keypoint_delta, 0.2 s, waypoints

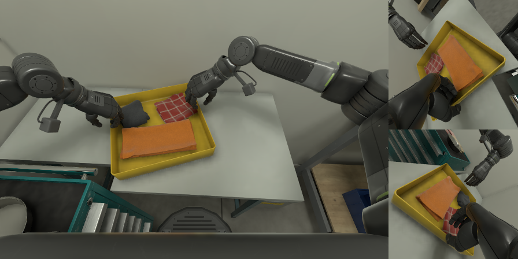R 23 435 405, -6 98 20, -96 0 -28, 22, tips 15 28 124, 21 65 126, 4 65 125, -12 66 121, -27 68 109. L -285 434 314, -35 93 11, -91 -31 -27, 22, tips 15 -28 124, 21 -66 125, 4 -65 125, -12 -66 122, -28 -67 109. Base. Head 0 55. Camera 535, 0 83 56, 100 0 0

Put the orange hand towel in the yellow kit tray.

R500489500t500500500i500500500m500500500r500500500l500500500 L500489500496498499504501502i500500500m500500500r500500500l500500500 B500500500
